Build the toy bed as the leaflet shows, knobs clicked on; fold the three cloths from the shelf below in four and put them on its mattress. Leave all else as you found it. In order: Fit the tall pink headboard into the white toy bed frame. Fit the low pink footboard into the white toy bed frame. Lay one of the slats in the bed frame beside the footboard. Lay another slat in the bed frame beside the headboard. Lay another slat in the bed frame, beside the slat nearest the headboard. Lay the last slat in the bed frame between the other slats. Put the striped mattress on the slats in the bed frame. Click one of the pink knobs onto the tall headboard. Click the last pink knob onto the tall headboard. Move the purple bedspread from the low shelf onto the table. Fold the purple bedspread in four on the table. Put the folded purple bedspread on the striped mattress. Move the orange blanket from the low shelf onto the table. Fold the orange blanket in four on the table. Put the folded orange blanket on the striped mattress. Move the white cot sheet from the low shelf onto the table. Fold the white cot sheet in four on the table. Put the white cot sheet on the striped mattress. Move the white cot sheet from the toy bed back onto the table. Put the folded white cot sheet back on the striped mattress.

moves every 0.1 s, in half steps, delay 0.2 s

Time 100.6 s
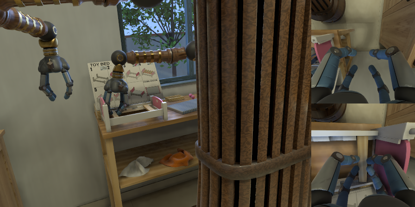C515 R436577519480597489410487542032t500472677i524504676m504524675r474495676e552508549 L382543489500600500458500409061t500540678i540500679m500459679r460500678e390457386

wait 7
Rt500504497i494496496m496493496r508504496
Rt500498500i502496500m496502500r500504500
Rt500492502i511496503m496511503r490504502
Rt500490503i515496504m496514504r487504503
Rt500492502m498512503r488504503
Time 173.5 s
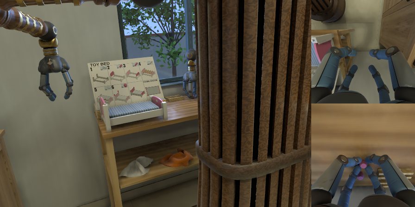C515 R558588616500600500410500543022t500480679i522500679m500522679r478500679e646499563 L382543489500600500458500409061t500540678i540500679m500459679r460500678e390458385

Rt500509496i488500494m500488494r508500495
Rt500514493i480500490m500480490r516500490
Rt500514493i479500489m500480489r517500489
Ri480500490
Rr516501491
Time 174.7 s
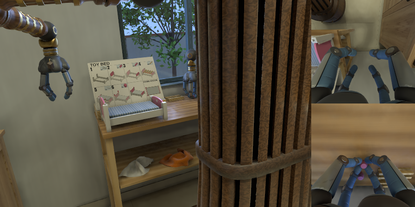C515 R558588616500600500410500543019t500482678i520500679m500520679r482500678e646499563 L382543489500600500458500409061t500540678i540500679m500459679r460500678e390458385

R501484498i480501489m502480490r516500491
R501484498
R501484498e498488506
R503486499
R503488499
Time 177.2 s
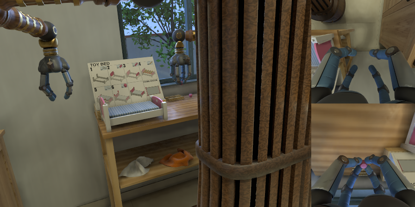C515 R533555587500600500410500543018t500482679i520500679m500520679r482500678e636488571 L382543489500600500458500409061t500540678i540500679m500459679r460500678e390458385

R450476437t501513493i478501487m502479488r517500490e445494512
R447476438t501515492i476501486m502477486r519500489e439496511
R445480441t501517490i473502483m502474484r521501487e432498509
R440482450t501515492i476502486m503477487r519501489e428496509
R434484455t501513493i478502487m503479488r517500490
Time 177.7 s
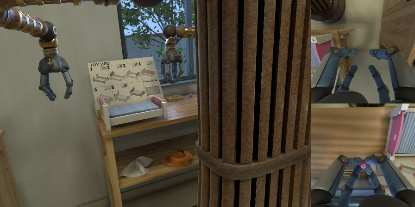C515 R518549569500600500410500543018t500482679i520500679m500520679r482500678e622488574 L382543489500600500458500409061t500540678i540500679m500459679r460500678e390457385

R430488460t501512494i479502489m502480489r515500492
R426490464t501512494
R423490468t501512494i479502488e414490497
R422490469e416488494
R422490469t501514492i476502486m502478487r518500490e417490489
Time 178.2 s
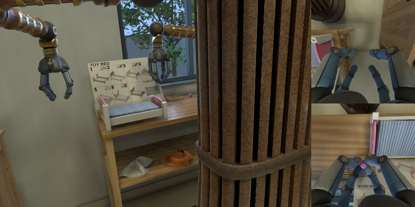C515 R499545557500600500410501543019t500482679i520500679m500520679r482500678e601487575 L382543489500600500458500409061t500540678i540500679m500459679r460500678e390458385

R424492470t501513493i478502487m503479488r516500491e419490486
R424492470t501515491i475502485m502477486r519500489e418488483
R422492469t501517490i473502483m502474484r521500487
R422490469t501517490i472502482m502473483r522500486
R422490469t501517490
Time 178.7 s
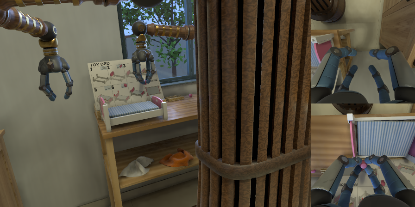C515 R476543549501600499410501543019t500482679i520500679m500520679r482500678e578483572 L382543489500600500458500409061t500540678i540500679m500459679r460500678e390457385

R422490469t501517490e418482469
R422492469e422480467
R423492472e422482462
R422492477
R421492483
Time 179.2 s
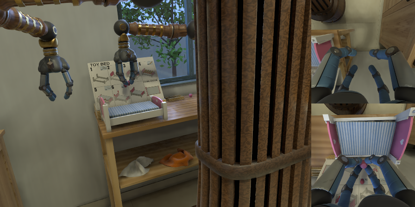C515 R456541542501600499410501543018t500482679i520500679m500520679r482500678e555479564 L382543489500600500458500409061t500540678i540500679m500459679r460500678e390457386

R420494487
R418496490
R421498494e426478438
R430498498e432474440
R442496501
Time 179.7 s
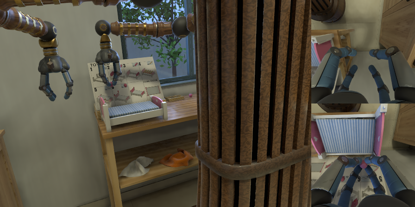C515 R431540537501600499410501543018t500482679i520500679m500520679r482500678e534475550 L382543489500600500458500409061t500540678i540500679m500459679r460500678e390457386

R460498500
R474498500
R487498501
Rt501512494i479502488m503480489r514500493
Rt501512494
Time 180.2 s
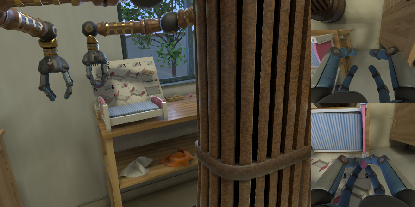C515 R416540536501600499410501543018t500482679i520500679m500520679r482500678e521470537 L382543489500600500458500409061t500540678i540500679m500459679r460500678e390457386

Rt501512494i478502487
Rt501512493
R503500499
R503506499
R504510498
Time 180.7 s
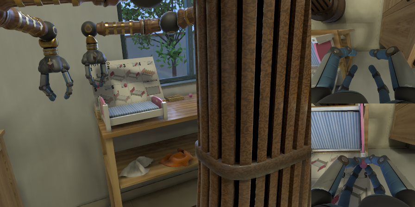C515 R415540537500600500410500543019t500482679i520500679m500520679r482500678e520470537 L382543489500600500458500409061t500540678i540500679m500459679r460500678e390457386

R506514499t501512494m502480488
R506518499
R506522499
R506524499t501512494
R504524500t501512493
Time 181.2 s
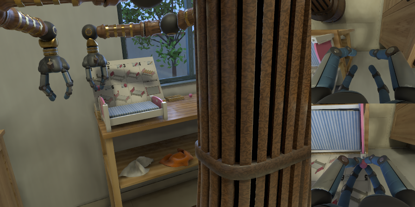C515 R415545537500600500410500543019t500482679i520500679m500520679r482500678e520472537 L382543489500600500458500409061t500540678i540500679m500459679r460500678e390457386

R503520499t501512493
R503514499t501512493
R506510499t501512494
R506508499t501512494
Rt501512494
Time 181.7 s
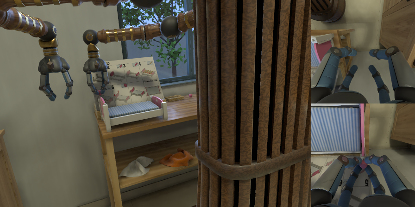C515 R415550537500600500410500543019t500482679i520500679m500520679r482500678e520475536 L382543489500600500458500409061t500540678i540500679m500459679r460500678e390457386

Rt501512494
Rt501512494m503480489
Rt501512494
Rt501512493
R503500499t501512493
R503502499t501512493
R504502498t501512494
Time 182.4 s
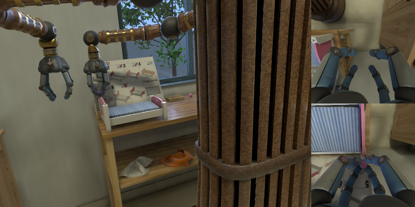C515 R415552537500600500410500543019t500482679i520500679m500520679r482500678e521476536 L382543489500600500458500409061t500540678i540500679m500459679r460500678e390457386

R504504498t501513493i477502486m502479488r516500491
R504506498t501514492i475502484m503476486r519500489
R504498498t501517490i471502482m503473483r522500486
Rt501517490
Rt501517490i472502482
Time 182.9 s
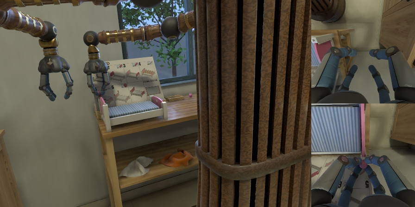C515 R415552537500600500410500543019t500482679i520500679m500520679r481500678e521476535 L382543489500600500458500409061t500540678i540500679m500459679r460500678e390457386

Rt502517491
Rt502517491
Rt502517491
Rt502514492i475503485m502476486r518499489
R505498496t501511493i479503488m502480489r514499492
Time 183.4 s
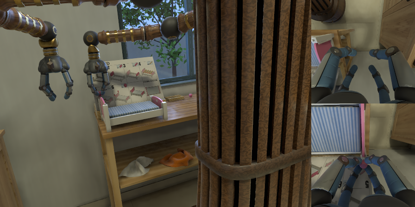C515 R415552537500600500410500543018t500482679i520500679m500520679r482500678e521476535 L382543489500600500458500409061t500540678i540500679m500459679r460500678e390457386

Rt501511493
R505496496t501512494i478502487
Rt501512494
Rt501512494m503480489
R503498499t501512494
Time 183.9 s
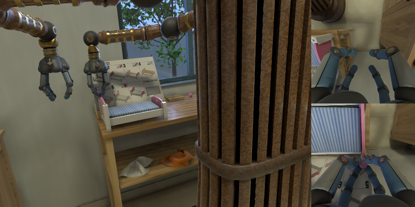C515 R416552537500600500410500543019t500482679i520500679m500520679r481499678e521476536 L382543489500600500458500409061t500540678i540500679m500459679r460500678e390457386

Rt501512494r514500492
R504500498t501512494
R504504498t501512493
R504506498t501512493
R504506498t502514492i476502485m503477487r517500490
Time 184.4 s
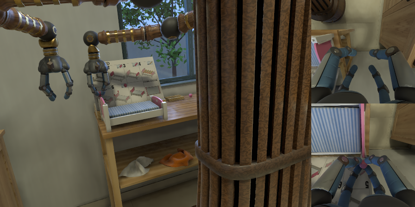C515 R416552537500600500410500543019t500482679i520500679m500520679r481499678e521476536 L382543489500600500458500409061t500540678i540500679m500459679r460500678e390457386

Rt501512493i477502486m503478488r516500491
R504500500t501511494i478502487m503480489r514500492
R504502500t501511494
R504504498t501511494
R504504498t502513492i476502485m503477486r517500490
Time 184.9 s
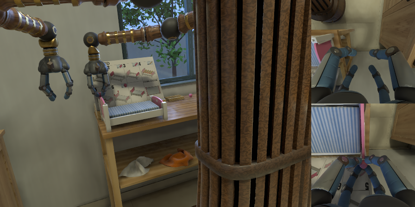C515 R415554537500600500410500543019t500482679i520500679m500520679r481500678e521477535 L382543489500600500458500409061t500540678i540500679m500459679r460500678e390457386

R504506498t502515492i474502484m503475485r520500489
Rt502517491i471502482m503472483r522500487
Rt502517491i473502483m503473484
R506502499t502516491
R504500500t502516491
R503502499t502516491
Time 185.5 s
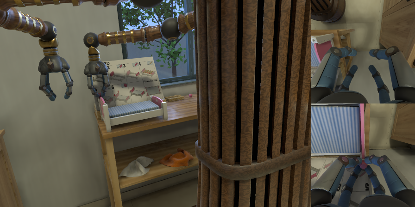C515 R415554537500600500410500543018t500482679i520500678m500520679r482500678e521478535 L382543489500600500458500409061t500540678i540500679m500459679r460500678e390457386

R504500498t502516491
R507498497t502516491
Rt502516491
R502498497t502516490m503473483
R500496496t502516490
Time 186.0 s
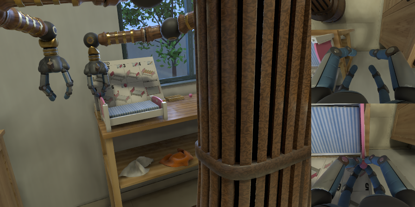C515 R415554537500600500410500543018t500482679i520500679m500520679r482500678e521478535 L382543489500600500458500409061t500540678i540500679m500459679r460500678e390457386

R502498497t502516491
R504502498t502512494i479503488m503479488r516499492
R504504498t502513493i477503487m503477487r517499490
R504506498t502515492i474502484m503474485r520499489
Rt502517491i472502482m503472483r522500487
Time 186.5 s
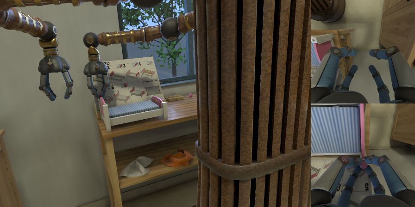C515 R415554536500600500410500543018t500482678i520500679m500520679r482500678e521478535 L382543489500600500458500409061t500540678i540500679m500459679r460500678e390457386

R501502498t502517491
R503500499t502516490i473503483m503473483
R502502501t502516490r522500486
R502500501t502516490
R506498502t502516490
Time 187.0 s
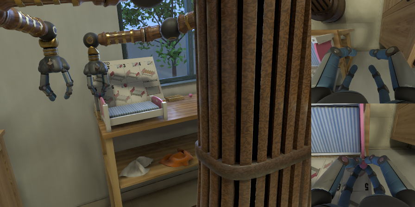C515 R415554537500600500410500543018t500482679i520500678m500520679r482500678e520478535 L382543489500600500458500409061t500540678i540500679m500459679r460500678e390457386

R505498503t502516491r522500487
R505496503t502515492i475503485m503475485r519500489
R506496502t502516491i474503484m502474484r520499488
R506500502t502517491i473503483m502473483r522499487
R506504499t502517491
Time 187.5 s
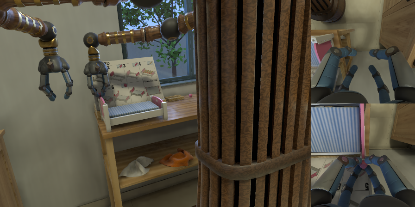C515 R415554537500600500410500543018t500482679i520500679m500520679r482500678e520478535 L382543489500600500458500409061t500540678i540500679m500459679r460500678e390457386

R506506499t502516491
Rt502516490
Rt502516490
R508502495t502516490
Rt502516491
R508502495t502516491
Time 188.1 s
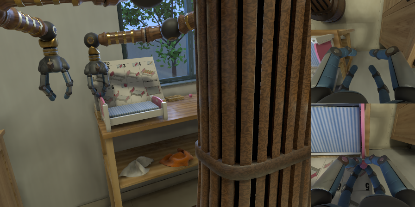C515 R415554537499600500410500543018t500482678i520500679m500520679r482500678e521478535 L382543489500600500458500409061t500540678i540500679m500459679r460500678e390457386

R509500494t502516491
R505500496t502516491
R502502497t502516491
R502504497t502516491
Rt502516491
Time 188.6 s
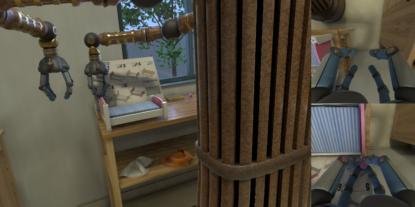C515 R416554537499600500410500543018t500482678i520500679m500520679r482500678e521478536 L382543489500600500458500409061t500540678i540500679m500459679r460500678e390457386

R504506498t502516491
R502504497t502516491
R501502491t502516491r521500487
R503502495t502516491
R504504498t502516491i473502483r522500487
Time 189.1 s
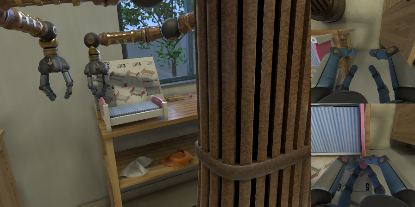C515 R416554537500600500410500543018t500482678i520500678m500520679r482500678e521478535 L382543489500600500458500409061t500540678i540500679m500459679r460500678e390457386

Rt502516491
R504506498t502516491
Rt502516491
R503504495t502516491
R500502493t502516491
Rt502516491
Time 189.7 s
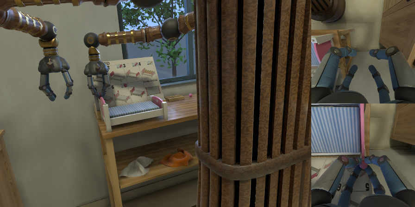C515 R416554537500600500410500543018t500482678i520500678m500520679r482500678e521478535 L382543489500600500458500409061t500540678i540500679m500459679r460500678e390457386

R500500493t502516491i473503483
R500498493t502516491
R500500496t502516491
R504502498t502516491
R504504498t502516491
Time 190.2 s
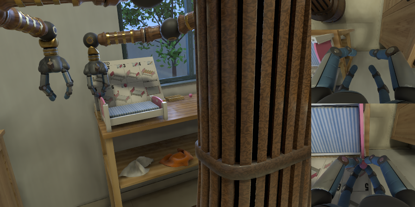C515 R415554536500600500410500543018t500482678i519500678m500520679r482500678e520478534 L382543489500600500458500409061t500540678i540500679m500459679r460500678e390457386

Rt502516491
Rt502516491
R500502496t502516491
R498502499t502516491
Rt502516491
R500498500t502516491m502472483
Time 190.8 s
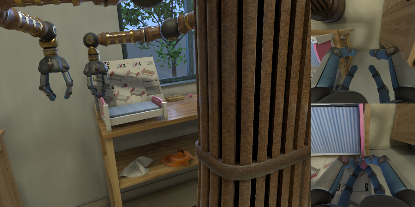C515 R415554536500600500410500543018t500482679i519500678m500520678r482500678e520478534 L382543489500600500458500409061t500540678i540500679m500459679r460500678e390457386

R501498498t502516491
R504502498t502516491
R505502496t502516491m502473483
R504504498t502516491
Rt502516491
Rt502516491
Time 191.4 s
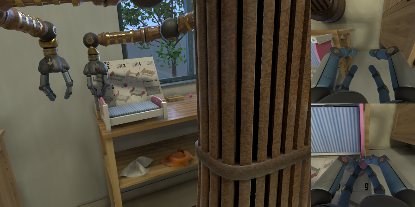C515 R415554537500600500410500543018t500482679i520500678m500520678r482500678e520478534 L382543489500600500458500409061t500540678i540500679m500459679r460500678e390457386

R503502502t502516491
Rt502516491
R505500503t502516491
R507498504t502516491
R507500504t502516491
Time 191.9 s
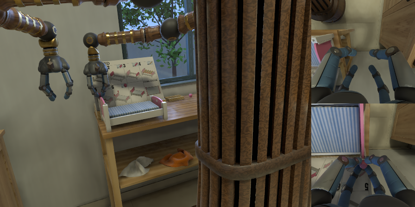C515 R415554537500600500410500543018t500482679i520500678m500520678r482500678e520478534 L382543489500600500458500409061t500540678i540500679m500459679r460500678e390457386

R508498503t502516491
Rt502516491
R508500498t502516491
R507502497t502516491
R507506497t502516491
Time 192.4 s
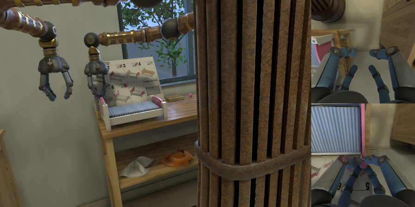C515 R416554538500600500410500543018t500482679i520500679m500520678r482500678e521478535 L382543489500600500458500409061t500540678i540500679m500459679r460500678e390457386

Rt502516491
R506506494t502516491
R506504494t502516491
R509502494t502516491r522499487
R507502497t502516491
R504504498t502516491
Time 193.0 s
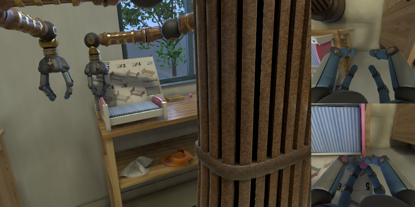C515 R416554538499600500410499543018t500482678i520500678m500520679r482500678e521479536 L382543489500600500458500409061t500540678i540500679m500459679r460500678e390457386

R504506498t502516491
Rt502516491
Rt502516491
R506506494t502516491
R508504491t502516491
Rt502516491
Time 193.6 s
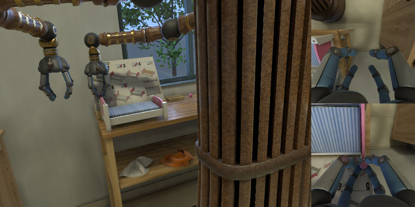C515 R416554538500600500410500543018t500482678i520500678m500520679r482500678e521479535 L382543489500600500458500409061t500540678i540500679m500459679r460500678e390457386

R506500490t502516491
R505500492t502516491
R505502496t502516491
R504504498t502516491
R504506498t502516491
